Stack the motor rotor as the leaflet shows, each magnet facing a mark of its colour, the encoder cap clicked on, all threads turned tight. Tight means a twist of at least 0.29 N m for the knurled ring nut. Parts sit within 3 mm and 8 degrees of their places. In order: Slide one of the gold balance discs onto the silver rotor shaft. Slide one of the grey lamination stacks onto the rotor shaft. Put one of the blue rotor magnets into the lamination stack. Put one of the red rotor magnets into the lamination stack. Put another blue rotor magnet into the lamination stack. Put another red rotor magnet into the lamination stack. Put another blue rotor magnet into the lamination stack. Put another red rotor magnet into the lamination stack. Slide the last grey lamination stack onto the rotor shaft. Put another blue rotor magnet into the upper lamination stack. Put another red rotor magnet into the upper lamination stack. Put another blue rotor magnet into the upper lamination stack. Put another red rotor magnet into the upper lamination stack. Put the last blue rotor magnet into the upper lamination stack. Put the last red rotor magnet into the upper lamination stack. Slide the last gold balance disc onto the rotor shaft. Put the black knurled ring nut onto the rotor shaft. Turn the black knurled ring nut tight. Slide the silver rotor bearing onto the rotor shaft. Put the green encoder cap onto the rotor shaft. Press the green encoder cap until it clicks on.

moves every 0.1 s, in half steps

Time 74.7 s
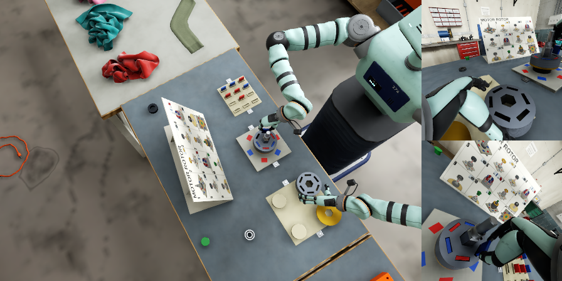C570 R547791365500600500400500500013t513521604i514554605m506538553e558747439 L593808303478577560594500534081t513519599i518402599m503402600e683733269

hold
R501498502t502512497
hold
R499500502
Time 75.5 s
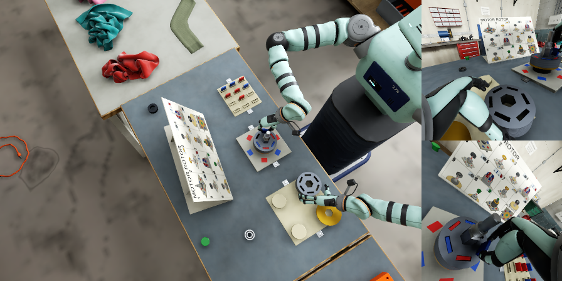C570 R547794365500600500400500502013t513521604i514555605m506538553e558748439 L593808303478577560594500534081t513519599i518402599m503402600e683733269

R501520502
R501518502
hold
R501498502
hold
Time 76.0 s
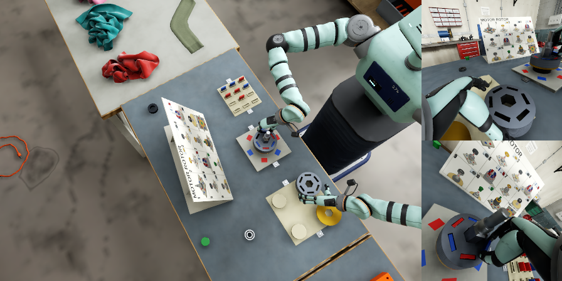C570 R547797365500600500400500502013t513521604i514555605m506538553e559750439 L593808303478577560594500534081t513519599i518402599m503402600e683733269

hold
R501496502t500506499i500495499
R501494502t500499500i500499500
Ri500501500
R501494502t500499500i500501500
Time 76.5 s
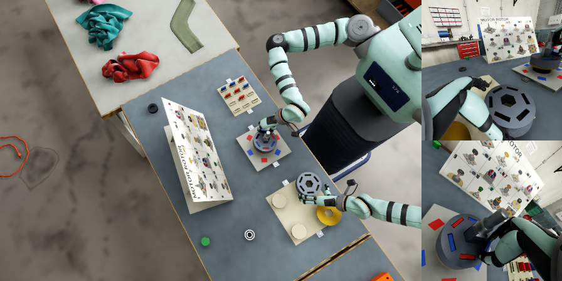C570 R547797365500600500400500502015t513519604i513556606m506538553e559750439 L593808303478577560594500534081t513519599i518402599m503402600e683733269

R501494502t500498500i500502500
R501492504t500497500i500503500
R499486512500496500500t500496500i500506500m500499503
R491482525500492500500m500499506
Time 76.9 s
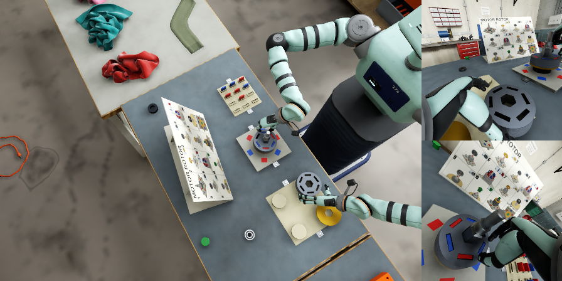C570 R547796366500600500400500501019t513517604i513560606m506537554e558749440 L593808303478577560594500534081t513519599i518402599m503402600e683733269

R480494548500486500500m500499506
R471512573498480499500m499500505
R465522590498474499500m499500504
R458524600500470500500
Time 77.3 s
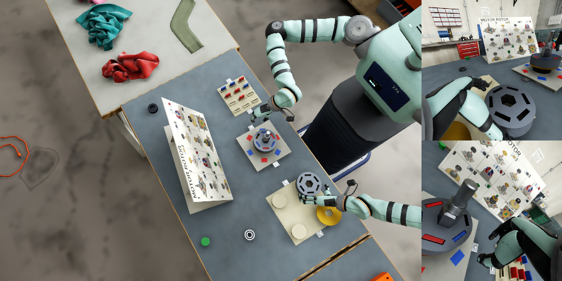C570 R540798380500600499401500486022t513515604i513563606m505536561e560751459 L593808303478577560594500534081t513519599i518402599m503402600e683733269

R457524604500468500500
R459522603500468500500
R461522595502470501500
R463522587502472501500
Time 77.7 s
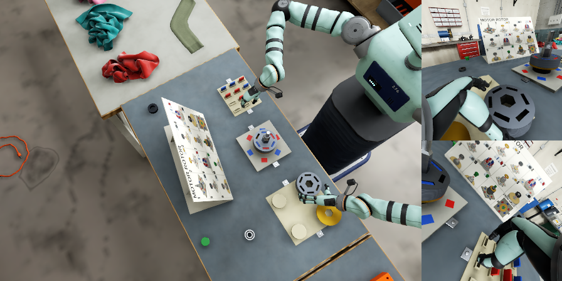C570 R531803402500600500407500463022t513515604i513563606m505536562e568749484 L593808303478577560594500534081t513519599i518402599m503402600e683733269

R469520572500476500500
R477520554500482500500
R487522532500490500500
R496520513
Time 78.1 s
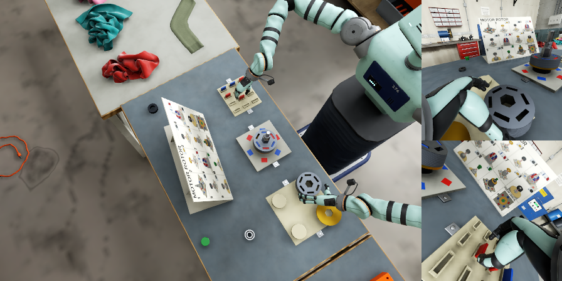C570 R525809414500600500413500451022t513515604i513563606m505536562e574746493 L593808303478577560594500534081t513519599i518402599m503402600e683733269

R501510504
R504502501500500500500
hold
hold
hold
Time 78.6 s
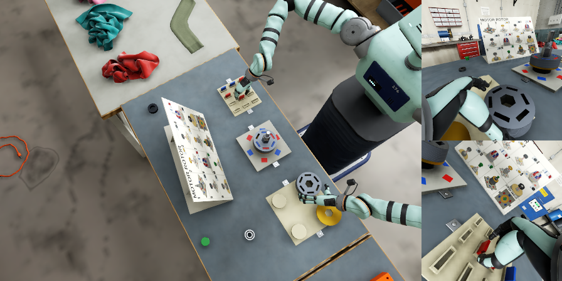C570 R525811415500600500413500450022t513515604i513563606m505536562e574747493 L593808303478577560594500534081t513519599i518402599m503402600e683733269

hold
hold
R501496498
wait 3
R504498501t500505500i500495500
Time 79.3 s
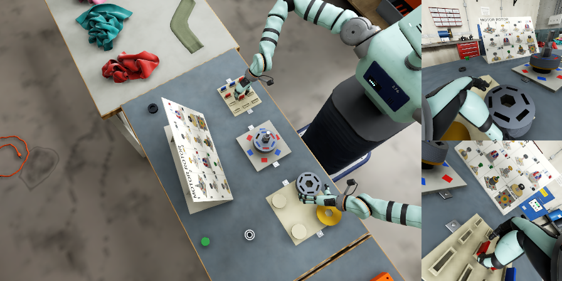C570 R525810415500600500413500450022t513515604i513563606m505536562e574747493 L593808303478577560594500534081t513519599i518402599m503402600e683733269

R504500499
R502502499i500495500
Rt499504500i499494500
Ri499494500
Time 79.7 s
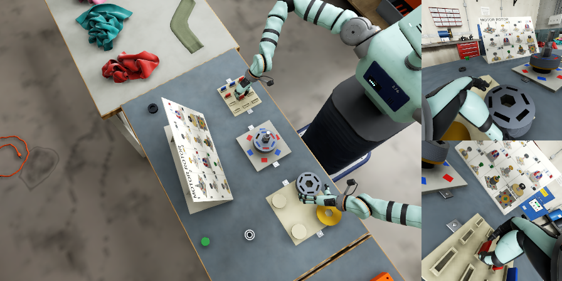C570 R525811414500600500413500450014t513520604i513557606m505536562e574747492 L593808303478577560594500534081t513519599i518402599m503402600e683733269

R502492501t500501500i500496500
R502478501t501503499i501495498
R504464495500498500500t501508498i501492497m500500498
R510454472500492500500t501512497i502490496m500500497
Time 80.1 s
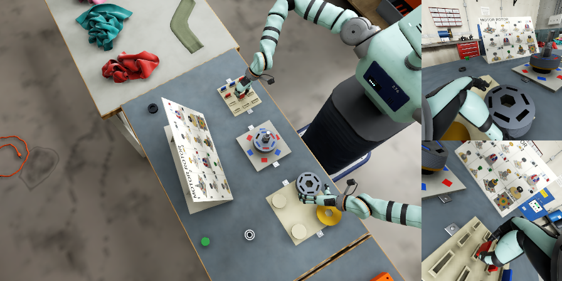C570 R525806413500600500414500449013t513520604i513555605m505536561e574745493 L593808303478577560594500534081t513519599i518402599m503402600e683733269

R518452443500484500500
R526458414500476500500i501490498m500500497
R529462394500470500500
R532464386500468500500m500500497e459514422
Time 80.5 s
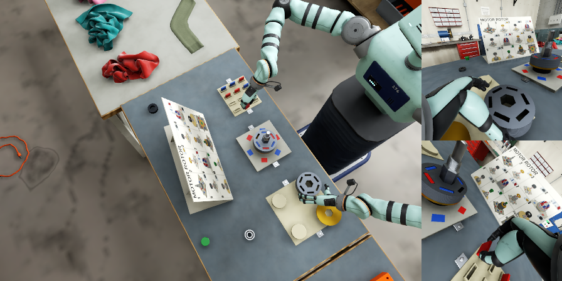C570 R531798393500600501425500434012t513521604i513555605m505536558e568747483 L593808303478577560594500534081t513519599i518402599m503402600e683733269

R532466386498468499500
R532466391498470499500
R531468396498472499500m500500498
R527472412500474500500
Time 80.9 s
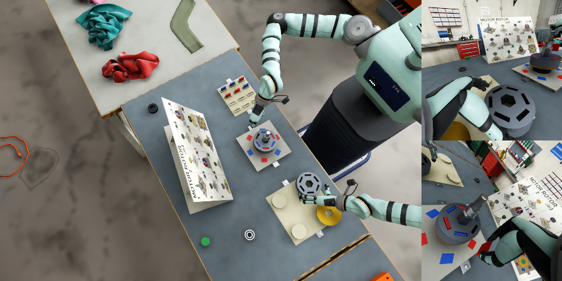C570 R537791369501600500442501418012t513521604i512555606m505536555e561749464 L593808303478577560594500534081t513519599i518402599m503402600e683733269

R522478429499480502500
R515494454498488501500m500501498
R508506477498492499500
R504506493
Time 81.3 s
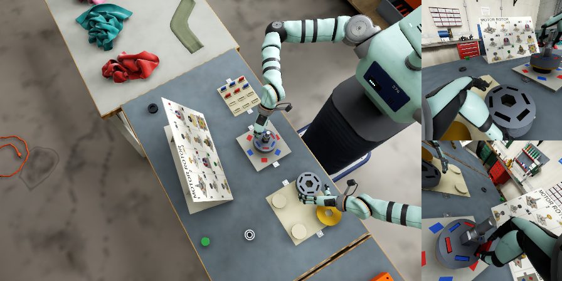C570 R540791360500600501450501413013t513521604i512555606m505537553e559750454 L593808303478577560594500534081t513519599i518402599m503402600e683733269

hold
hold
hold
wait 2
R501498504
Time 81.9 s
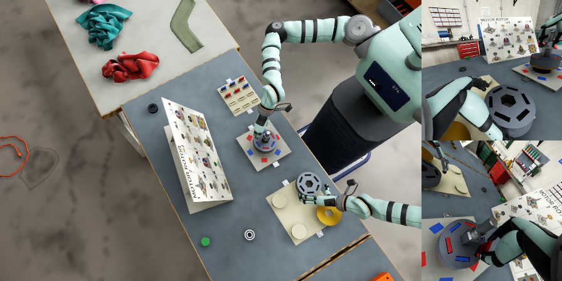C570 R540791360500600500450500413013t513521604i512555606m505537553e559751454 L593808303478577560594500534081t513519599i518402599m503402600e683733269

hold
hold
hold
R502500501499498504500
R501506498498496506500
